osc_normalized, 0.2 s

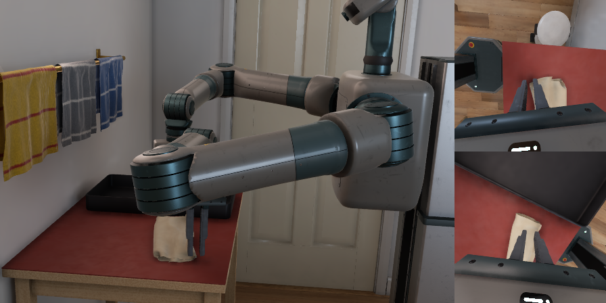R 542 -107 83, 0 0 -100, -95 -31 0, 21. L 453 100 30, 1 0 -100, 97 25 1, 16. Base. Camera 272 1220 539, 10 -97 -23, -99 -11 3

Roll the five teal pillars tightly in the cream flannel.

[-0.053, 0.028, -0.038, 0.000, 0.000, -0.029, 0.67, 0.015, -0.033, 0.058, -0.002, 0.000, -0.007, 0.72, 0.000, 0.000, 0.000]
